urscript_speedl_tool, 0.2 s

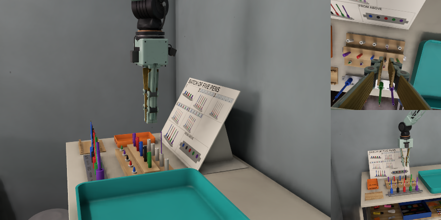R -51 233 1001, -2 100 -1, 31 -1 -95, 15. Camera 1223, 0 21 98, 100 1 0

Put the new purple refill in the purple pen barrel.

speedl(in_tool([0.114, 0.000, 0.034, 0.00, 0.00, 0.00]), a=5)
rq_move(233)
